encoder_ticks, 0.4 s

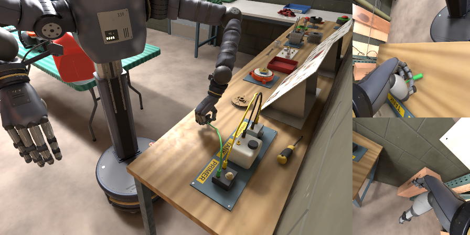R joints -26 121 19 115 82 -42 51, 523 -342 271, 0 0 -100, 100 0 0, 96, tips 15 -12 123, 21 106 124, 4 106 125, -13 107 122, -28 104 102. L joints 76 55 -107 102 94 -42 -77, 475 212 12, 34 12 -93, 32 92 24, 0, tips 18 -36 107, 20 -52 109, 7 -43 74, -10 -41 66, -22 -39 60. Torso joints 766. Base. Camera 977 -294 626, -64 43 -63, 56 83 0
1750,3423,2268,3361,2978,1572,2631,96,15,-12,123,21,106,124,4,106,125,-13,107,122,-28,104,102,2913,2673,832,3208,3122,1576,1174,0,18,-36,107,20,-52,109,7,-43,74,-10,-41,66,-22,-39,60,766,0,0,2048

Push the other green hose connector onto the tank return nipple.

1750,3423,2268,3361,2978,1571,2631,96,15,-12,123,21,106,124,4,106,125,-13,107,122,-28,104,102,2924,2680,838,3221,3123,1563,1181,0,18,-40,105,20,-47,106,7,-43,71,-10,-41,63,-21,-39,58,766,0,0,2048
